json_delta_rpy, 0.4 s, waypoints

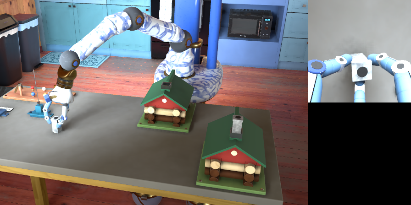R 616 -399 46, 20 -24 -95, -67 -74 5, 28, tips 0 -23 147, 20 12 147, -18 11 147. Base. Camera 1688 223 710, -88 -19 -44, -21 98 0

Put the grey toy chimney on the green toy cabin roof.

{"arm": {"position": {"x": -5.2, "y": 11.5, "z": 16.4}, "grip": 0.08, "thumb": {"thumb_x": 0.0, "thumb_y": 3.7, "thumb_z": -2.7}, "index": {"index_x": -3.3, "index_y": -3.0, "index_z": -2.6}, "middle": {"middle_x": 3.2, "middle_y": -2.1, "middle_z": -3.1}}, "base": {"forward": 0.0, "left": 0.1, "turn_left": 0.0}}
